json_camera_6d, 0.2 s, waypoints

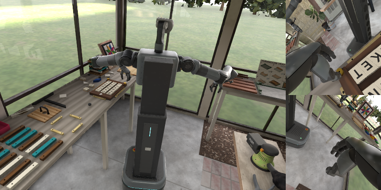R 713 -39 1764, -6 87 50, -94 -22 27, 44, tips 17 17 124, 26 77 125, 6 77 124, -13 40 67. L -182 -163 1834, -9 86 51, -87 -31 38, 47, tips 17 -15 124, 26 -79 124, 6 -79 125, -13 -41 67. Base. Camera 1744, 8 -86 -51
{"right": {"position": [0.713, -0.039, 1.764], "rotation": [-0.340, 0.450, -0.826, -0.939, -0.218, 0.267], "gripper": 0.044, "thumb": [0.017, 0.017, 0.124], "index": [0.026, 0.077, 0.125], "middle": [0.006, 0.077, 0.124], "ring": [-0.013, 0.040, 0.067]}, "left": {"position": [-0.182, -0.163, 1.834], "rotation": [-0.485, 0.412, -0.771, -0.870, -0.315, 0.380], "gripper": 0.047, "thumb": [0.017, -0.015, 0.124], "index": [0.026, -0.079, 0.124], "middle": [0.006, -0.079, 0.125], "ring": [-0.013, -0.041, 0.067]}, "base": [0.000, 0.000, 0.000]}

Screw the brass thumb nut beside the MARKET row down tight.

{"right": {"position": [0.713, -0.039, 1.763], "rotation": [-0.340, 0.451, -0.825, -0.939, -0.219, 0.267], "gripper": 0.044, "thumb": [0.017, 0.016, 0.124], "index": [0.026, 0.077, 0.125], "middle": [0.006, 0.076, 0.124], "ring": [-0.013, 0.040, 0.066]}, "left": {"position": [-0.175, -0.178, 1.786], "rotation": [-0.486, 0.409, -0.772, -0.870, -0.312, 0.382], "gripper": 0.064, "thumb": [0.017, -0.007, 0.124], "index": [0.027, -0.087, 0.124], "middle": [0.006, -0.087, 0.125], "ring": [-0.013, -0.040, 0.066]}, "base": [0.000, 0.000, 0.000]}
